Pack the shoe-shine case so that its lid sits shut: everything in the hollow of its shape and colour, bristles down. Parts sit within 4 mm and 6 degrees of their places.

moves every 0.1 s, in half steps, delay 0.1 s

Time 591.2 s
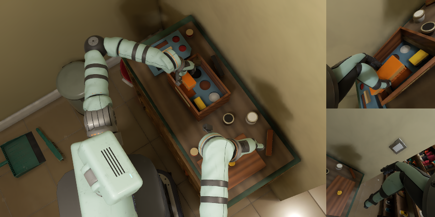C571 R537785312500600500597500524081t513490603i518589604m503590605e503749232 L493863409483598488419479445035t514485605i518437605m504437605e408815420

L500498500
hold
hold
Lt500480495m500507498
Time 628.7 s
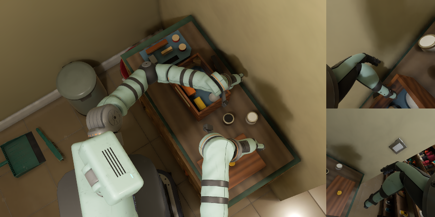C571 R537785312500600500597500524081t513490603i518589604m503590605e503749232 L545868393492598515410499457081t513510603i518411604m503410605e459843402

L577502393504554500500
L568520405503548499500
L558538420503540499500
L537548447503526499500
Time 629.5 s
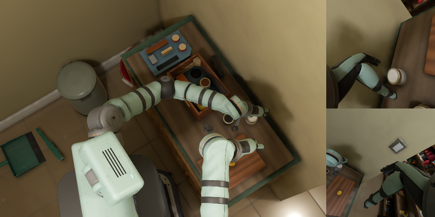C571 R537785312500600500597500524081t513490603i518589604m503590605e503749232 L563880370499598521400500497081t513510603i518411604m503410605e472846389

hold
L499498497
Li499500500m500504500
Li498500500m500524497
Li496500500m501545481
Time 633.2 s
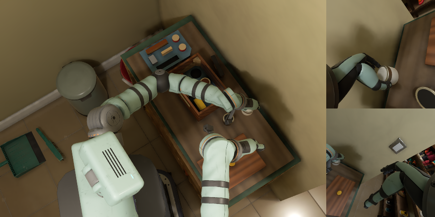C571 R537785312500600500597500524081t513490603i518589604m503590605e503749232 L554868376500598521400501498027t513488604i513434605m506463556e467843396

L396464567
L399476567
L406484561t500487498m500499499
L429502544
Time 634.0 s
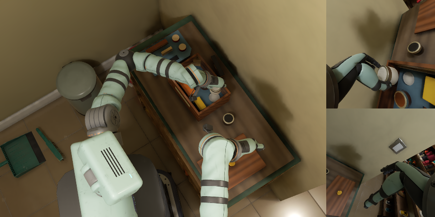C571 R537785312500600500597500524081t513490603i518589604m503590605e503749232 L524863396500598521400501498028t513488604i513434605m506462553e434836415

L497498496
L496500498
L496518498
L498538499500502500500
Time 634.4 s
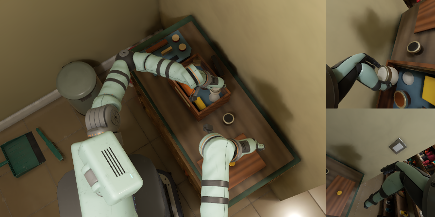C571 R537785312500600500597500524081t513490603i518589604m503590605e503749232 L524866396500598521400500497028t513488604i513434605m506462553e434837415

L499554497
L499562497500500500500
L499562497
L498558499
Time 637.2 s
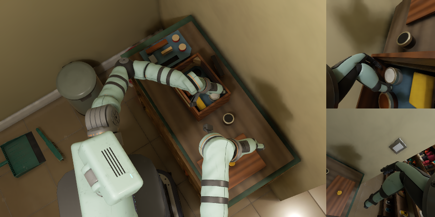C571 R537785312500600500597500524081t513490603i518589604m503590605e503749232 L524878396500598520400500498035t512493604i512429605m506464562e431845412

L538460416500544500500
L547484398500554500500
L548498396500556500500
L535522421500544500500
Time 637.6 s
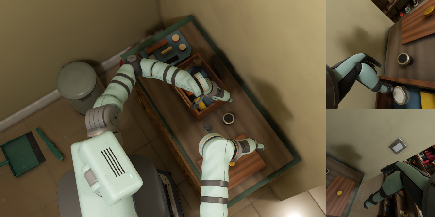C571 R537785312500600500597500524081t513490603i518589604m503590605e503749232 L533868378507598520405500531040t512497604i512424605m506464562e446843409

L519544451500526500500
L509550475498512499500e504538475
L500544491e494534481
L498524499
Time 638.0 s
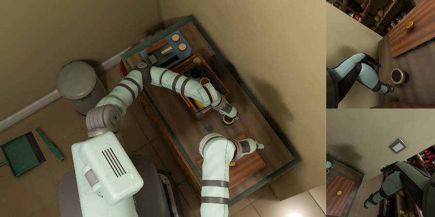C571 R537785312500600500597500524081t513490603i518589604m503590605e503749232 L537878369510598518412500548041t512497604i512424605m506464562e448850404

L498506499
hold
hold
L499516497
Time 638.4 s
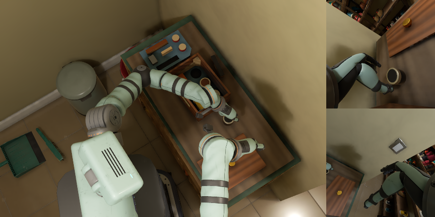C571 R537785312500600500597500524081t513490603i518589604m503590605e503749232 L537880369510598518412500548041t512497604i512424605m506464562e448850404

L499536497t500498500i500503500
L498544499t501495500i501504500
L498540499t500497500i500502500
L499522497t500493500i500506500
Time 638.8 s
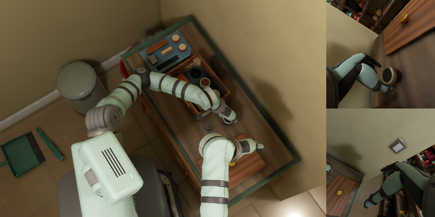C571 R537785312500600500597500524081t513490603i518589604m503590605e503749232 L538888369510598518412500547036t513494604i513427605m506464562e446854402

L497504496t500490500
Lt500495500i500505500
Lt500501500i500505500
Lt500499500
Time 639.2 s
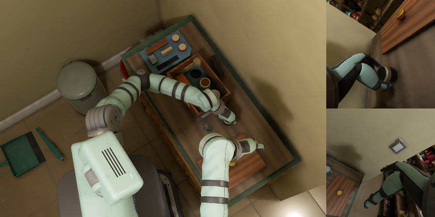C571 R537785312500600500597500524081t513490603i518589604m503590605e503749232 L537891369510598518412500547029t513488604i513431605m506464562e446855401

Lt501493499i501509499m500500498
Lt501486499i501511499m500500497
L499492497
L499474497t501486498i501512498m500500497
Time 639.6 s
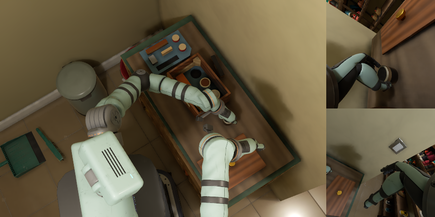C571 R537785312500600500597500524081t513490603i518589604m503590605e503749232 L537891369510598518412500547027t513488604i513433605m506464560e446855401

L498448499i501513498m500500497
L498418499
L496396503m500500497
L485392519502496501500
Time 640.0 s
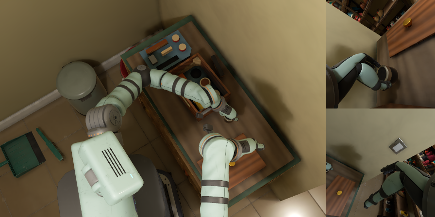C571 R537785312500600500597500524081t513490603i518589604m503590605e503749232 L537874370510598518412500547027t513488604i513433605m506464556e449847406

L470400543500490500500e486444535
L455434571500484500500m500499498e453458538
L444470593500480500500e428468539
L440492602500478500500e415474532
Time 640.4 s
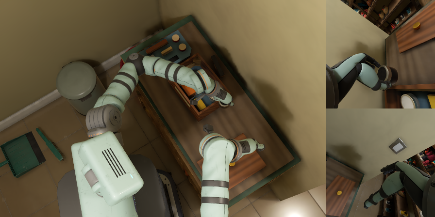C571 R537785312500600500597500524081t513490603i518589604m503590605e503749232 L530860382509598519408501539027t513488604i512433605m506463554e444838412

L439502603502476501500e412476526
L437508602502476501500e416478517
L438508601502476501500
L440506600500478500500
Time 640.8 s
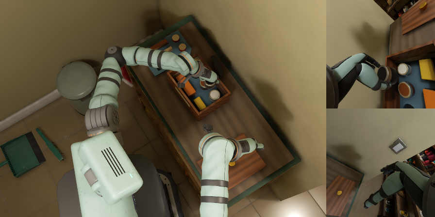C571 R537785312500600500597500524081t513490603i518589604m503590605e503749232 L515862408505598520402501520028t513488604i512433605m506462553e419831418

L444506593500480500500
L454504573502482501500
L469502549502486501500e474500498
L483500523
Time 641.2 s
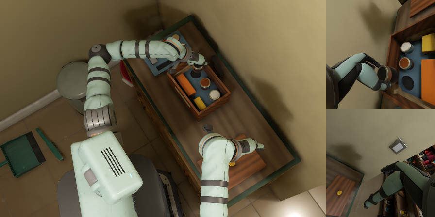C571 R537785312500600500597500524081t513490603i518589604m503590605e503749232 L505863423503598520400501508028t513488604i512433605m506462553e409828418

hold
hold
L499496497
L498500499
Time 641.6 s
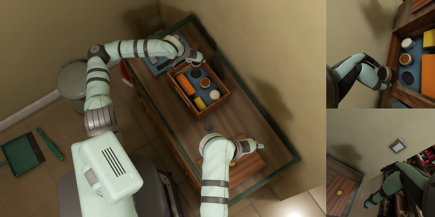C571 R537785312500600500597500524081t513490603i518589604m503590605e503749232 L504864425502598521400501507028t513488604i512433605m506462553e407829418

L498518499
L497538496
L497552496
L499560497
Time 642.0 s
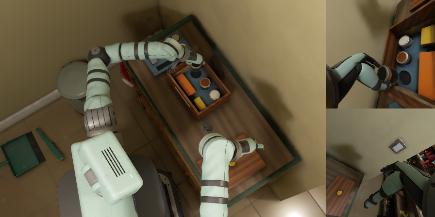C571 R537785312500600500597500524081t513490603i518589604m503590605e503749232 L504870425502598521400501507028t513488604i512433605m506462553e407832417

L499562497
L496558498
L497540496
L497524496e504524488
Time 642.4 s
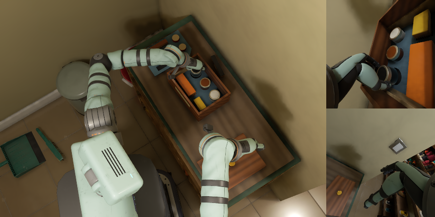C571 R537785312500600500597500524081t513490603i518589604m503590605e503749232 L504884425502598521400501507028t513488604i512433605m506462553e407840414

L499516497t500487498m500500499
L498512499
L498506499
hold
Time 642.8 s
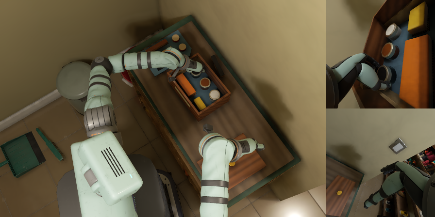C571 R537785312500600500597500524081t513490603i518589604m503590605e503749232 L504889425502598521400501507027t513488604i512433605m506462553e407844412

hold
Lt500490499i501510499
Lt500497500i500503500
Lt500501500i500499500
Lt500501500i500499500
Lt500502500i500498500
Lt500502500i500498500
Lt500503500i500497500
Lt500503500i500498500m500500502
Lm500500505
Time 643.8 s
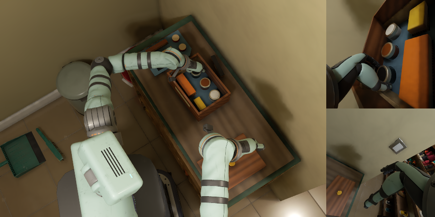C571 R537785312500600500597500524081t513490603i518589604m503590605e503749232 L504889425502598521400501507034t512492604i512429605m506463553e407844412

Lm500500506
L499494497t501500500m500500505
L499474497t501500500m500500505
L499448497m500501504
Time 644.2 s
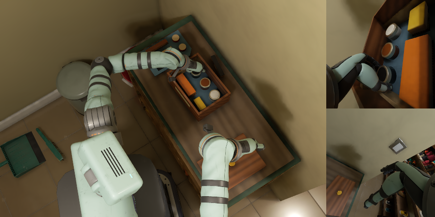C571 R537785312500600500597500524081t513490603i518589604m503590605e503749232 L504888425502598521400501507035t512493604i512429605m506463559e407844412

L496420498
L503402499499496502500t500503500i500497500
L532414508491482500500t500508500i500492500
L562440519483466498500t500514500i500487500
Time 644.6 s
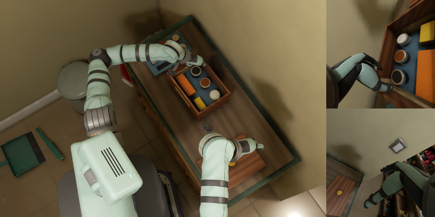C571 R537785312500600500597500524081t513490603i518589604m503590605e503749232 L506871426501598520400500504036t513494604i512427605m506464562e408834417

L579476526479454498500t500515499i500486499e590510500
L584504526479452498500i501491498e594528489
L568510520484460496500
L545506513489472494500
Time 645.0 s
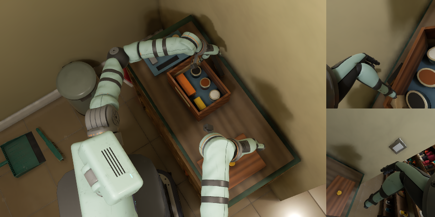C571 R537785313500600500597500524081t513490603i518589604m503590605e503749232 L523867431498600503404499471058t513509604i513414605m506464562e426834417

L520502504496486495500
hold
hold
L499498497500500500500
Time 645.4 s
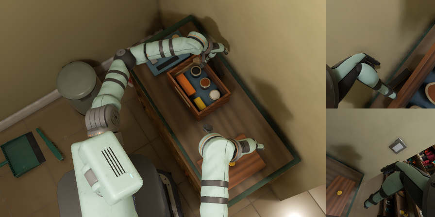C571 R537785312500600500597500524081t513490603i518589604m503590605e503749232 L527868432500600500407500462059t513510603i513415605m506464562e432836416

hold
hold
Lm499500504
Li502496499m499497518
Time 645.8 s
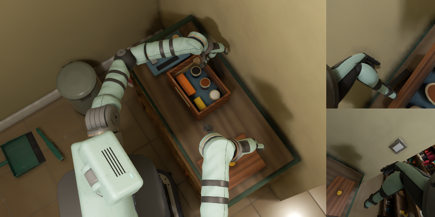C571 R537785312500600500597500524081t513490603i518589604m503590605e503749232 L527869432500600500407500462058t513510603i513415605m505464563e433836416

Li504496499m498479536
Li504497499m498459537
Lm499451524
Lm500470509
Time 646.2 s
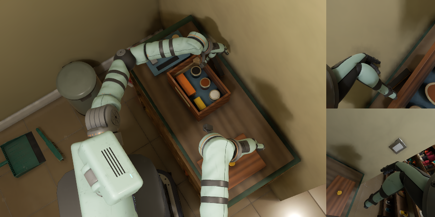C571 R537785312500600500597500524081t513490603i518589604m503590605e503749232 L527869432500600500407500462077t513510603i517414605m503429605e433836416

Lm500482500
Lm500492499
hold
Lt500491501i501502500m500506500
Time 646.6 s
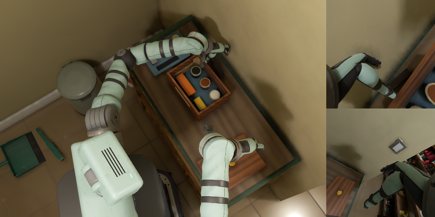C571 R537785312500600500597500524081t513490603i518589604m503590605e503749232 L527869432500600500407500462081t513510603i517415605m503411605e433836416

Lt500486501i501508500m500512500
Lt500485501i500509500m500512500
Lt500488500i500506499m500512500
Lt500488500i500507499m500512500
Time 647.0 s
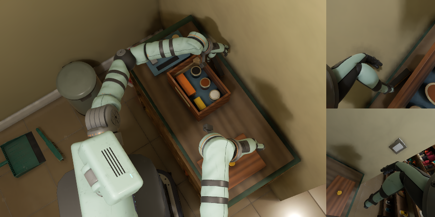C571 R537785312500600500597500524081t513490603i518589604m503590605e503749232 L527869432500600500407500462061t513496605i518424606m503422605e433836416

Lt500494500i500509499m500512500
Lt500495500i500510500m500505500
Lt500496500i500505500m500505500
Li500504500
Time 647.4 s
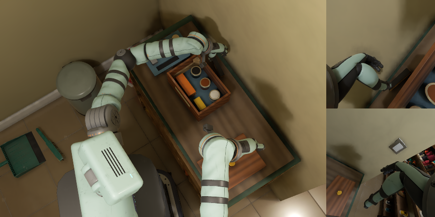C571 R537785312500600500597500524081t513490603i518589604m503590605e503749232 L527869432500600500407500462041t513487605i518434605m503434605e433836416

Lt500500499i500501500m500501500
Lt500496499i500505499m500502499
Lt500499500i500501500m500501500
L500506500t500495500i500503500m500502500
L504534502t500500501i500499501m500500501
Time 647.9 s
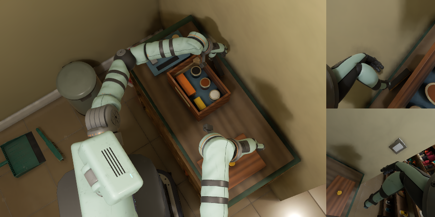C571 R537785312500600500597500524081t513490603i518589604m503590605e503749232 L527869432500600500407500462034t513484604i518438605m503437605e433836416

L507556504
L507562504t500502500i500499500m500499500
L505552503
L503524499
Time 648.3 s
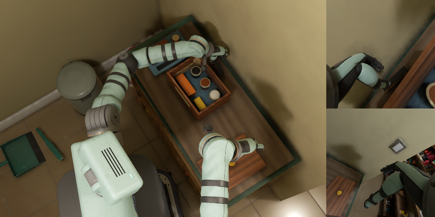C571 R537785312500600500597500524081t513490603i518589604m503590605e503749232 L529881434500600500407500462035t513484605i518437606m503437605e435842413

L499502497
hold
hold
L497516496
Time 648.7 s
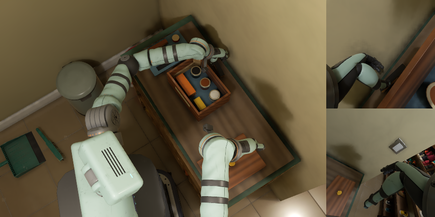C571 R537785312500600500597500524081t513490603i518589604m503590605e503749232 L529883434500600500407500462035t513485604i518437605m503437605e435843412

L497538496t500497500i500503500m500503500
L499544497m500501500
L499540497t501491499i500506499m500503499
L497522496t500496500i500504500m500504500
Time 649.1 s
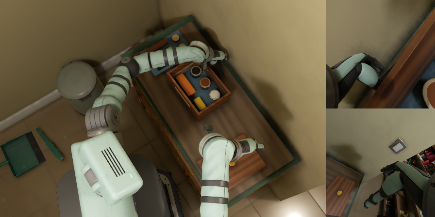C571 R537785312500600500597500524081t513490603i518589604m503590605e503749232 L529890434500600500407500462032t513483604i518439605m503438605e435846411

Lt500493500i500505500m500509500
L496496498t499498501m500509501
L498496499t500497500i500505500m500505500
Lt500500499i500501500m500501500
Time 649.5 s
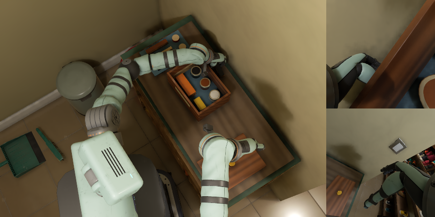C571 R537785312500600500597500524081t513490603i518589604m503590605e503749232 L529894434500600500407500462020t513477605i518444605m503445606e435847410

Lt501492498i500504499m500502499
Lt501485495i500508497m500504498
L499492497t502481494i500511496m500506497
L497472496
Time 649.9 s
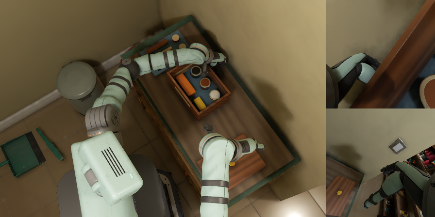C571 R537785312500600500597500524081t513490603i518589604m503590605e503749232 L529894434500600500407500462018t513476604i518446605m503446605e435847410

L496446498i499511496m501507497
L496416498
L492394498500504500500i499511497
L470390500500520500500t501482494
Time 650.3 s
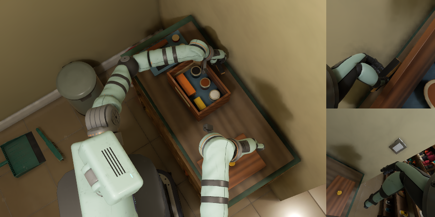C571 R537785312500600500597500524081t513490603i518589604m503590605e503749232 L528880434500600500407500462017t513476604i518446605m504446605e433840414

L446400503500536500500
L426436508500552500500e441466518
L411470510500562500500e437488508
L407488510500566500500e443498501
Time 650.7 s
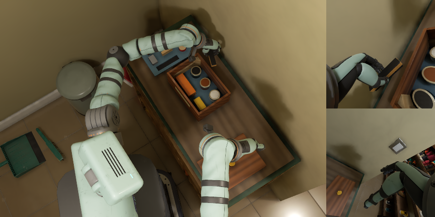C571 R537785312500600500597500524081t513490603i518589604m503590605e503749232 L518864435500600501401500487017t513476604i518446605m504446605e424832418

L407496510499566502500
L407500510499566502500
L407498510499566502500
L407498510499566502500
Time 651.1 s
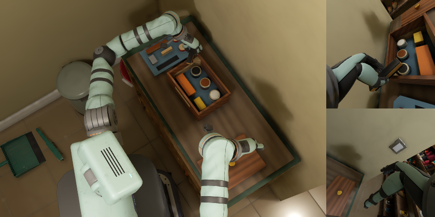C571 R537785312500600500597500524081t513490603i518589604m503590605e503749232 L498863437501600501407500536017t513476604i518446605m504446605e412831418

L409504510499564502500
L416524510499558502500
L426548508499550502500
L450566505499534502500
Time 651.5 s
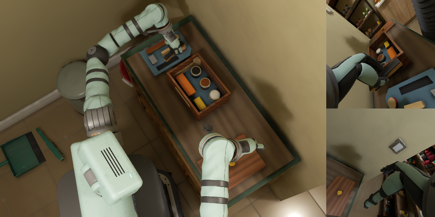C571 R537785312500600500597500524081t513490603i518589604m503590605e503749232 L477867440501600500437500578017t513476604i518446605m504446605e405831417

L472574501501520503500
L488568498
L495552497500502500500
L497526496
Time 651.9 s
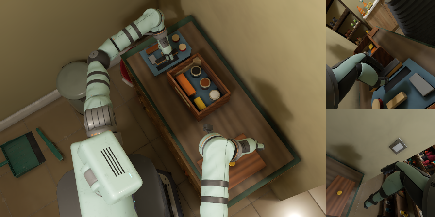C571 R537785313500600500597500524081t513490603i518589604m503590605e503749232 L472882441500600500448500585017t513476604i518446605m504446605e407838415

hold
hold
hold
L498512499499502502500
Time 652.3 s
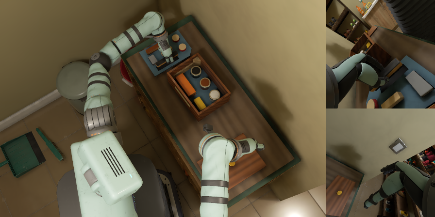C571 R537785312500600500597500524081t513490603i518589604m503590605e503749232 L471885440501600500448500585017t513476604i518446605m504446605e407839415

L500528500496502503500
L500526500
L498518499
L499514497500500500500
